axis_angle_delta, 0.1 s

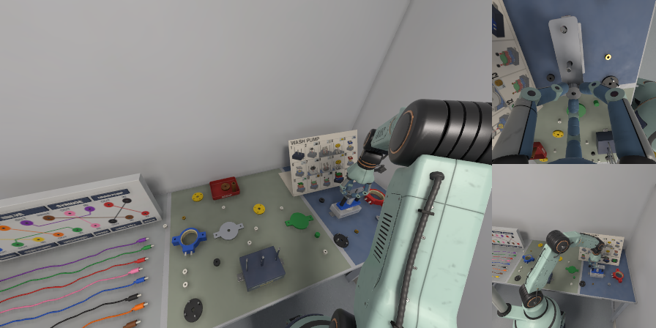R 352 -388 156, -1 0 -100, -78 63 1, 20, tips 0 -18 146, 15 9 146, -16 8 146. Base. Camera 52 183 700, 73 -24 -64, -32 -95 0

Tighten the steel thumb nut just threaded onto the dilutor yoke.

position: 0.0 0.0 0.3; rotation: 0.00 0.00 1.00 12.0; gripper: 2.1; thumb: 0.0 -0.2 0.0; index: 0.2 0.1 0.0; middle: -0.2 0.1 0.0
base: 0.0 0.0 0.0
